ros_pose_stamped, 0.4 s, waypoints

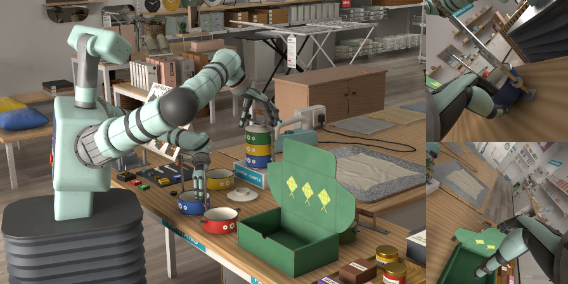R 519 -221 364, 0 0 -100, 100 0 0, 81, tips 13 -10 103, 18 89 104, 3 90 105. L 408 98 32, -10 -22 -97, 22 94 -24, 19, tips 13 -23 105, 17 -54 105, 3 -55 105. Base. Camera -42 -1782 812, 25 92 -29, 96 -27 -4
right_pose: {position: {x: 0.5193, y: -0.2205, z: 0.3640}, orientation: {x: -0.707, y: -0.707, z: 0.001, w: 0.000}}
right_gripper: {position: 0.0806}
right_thumb: {thumb_x: 0.0126, thumb_y: -0.0103, thumb_z: 0.1033}
right_index: {index_x: 0.0178, index_y: 0.0890, index_z: 0.1043}
right_middle: {middle_x: 0.0034, middle_y: 0.0896, middle_z: 0.1053}
left_pose: {position: {x: 0.4083, y: 0.0980, z: 0.0318}, orientation: {x: -0.118, y: -0.985, z: 0.117, w: 0.037}}
left_gripper: {position: 0.0187}
left_thumb: {thumb_x: 0.0132, thumb_y: -0.0232, thumb_z: 0.1050}
left_index: {index_x: 0.0175, index_y: -0.0544, index_z: 0.1053}
left_middle: {middle_x: 0.0033, middle_y: -0.0546, middle_z: 0.1054}
base: {forward: 0.0000, left: 0.0000, turn_left: 0.000}

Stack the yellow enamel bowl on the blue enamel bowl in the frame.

right_pose: {position: {x: 0.5193, y: -0.2207, z: 0.3641}, orientation: {x: -0.707, y: -0.707, z: 0.001, w: 0.000}}
left_pose: {position: {x: 0.4134, y: 0.1095, z: 0.0854}, orientation: {x: -0.035, y: -0.993, z: 0.114, w: 0.023}}
left_thumb: {thumb_x: 0.0131, thumb_y: -0.0233, thumb_z: 0.1050}
left_index: {index_x: 0.0175, index_y: -0.0554, index_z: 0.1053}
left_middle: {middle_x: 0.0034, middle_y: -0.0552, middle_z: 0.1054}
base: {forward: 0.0000, left: 0.0001, turn_left: 0.000}
